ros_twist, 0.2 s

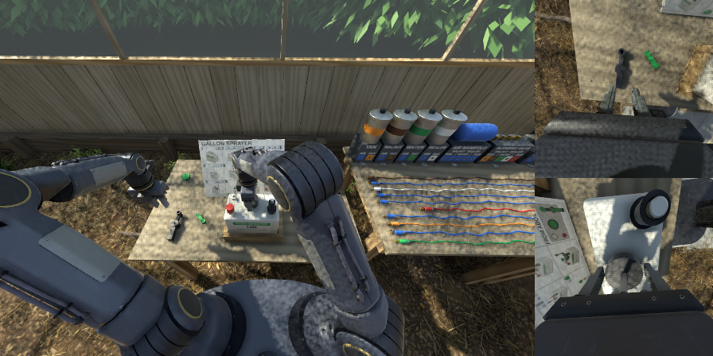R 458 68 194, 0 0 -100, -100 2 0, 72. L 438 423 195, 0 0 -100, 1 -100 0, 29. Base. Head 0 49. Camera 51 2 798, 66 0 -75, 0 -100 0

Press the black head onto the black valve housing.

right_twist: {linear: {x: 0.000, y: 0.000, z: 0.000}, angular: {x: 0.00, y: 0.00, z: 0.00}}
right_gripper: {position: 0.072}
left_twist: {linear: {x: 0.000, y: 0.000, z: 0.000}, angular: {x: 0.00, y: 0.00, z: 0.00}}
left_gripper: {position: 0.029}
cmd_vel: {linear: {x: 0.000, y: 0.000}, angular: {z: 0.00}}
head: {pan: 0.00, tilt: 0.00}
